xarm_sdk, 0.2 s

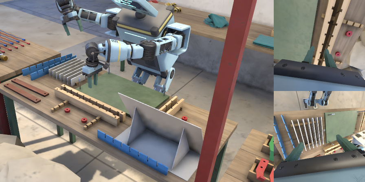R 370 -347 269, 0 43 -90, -10 90 43, 110. L 639 42 126, 0 0 -100, 100 -3 0, 34. Base. Camera 1728 1021 960, -73 -46 -51, -56 83 5
right.set_servo_cartesian([370.4, -346.5, 268.7, 154.4, 2.7, -174.9])
right.set_gripper_position(850)
left.set_servo_cartesian([638.9, 42.0, 126.3, -180.0, -0.1, 88.4])
left.set_gripper_position(262)
base.move(0.0, 0.0, 0.0)

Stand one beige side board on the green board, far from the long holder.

right.set_servo_cartesian([370.5, -346.6, 268.6, 154.3, 2.7, -174.9])
left.set_servo_cartesian([646.2, 35.9, 97.3, -180.1, -0.2, 88.5])
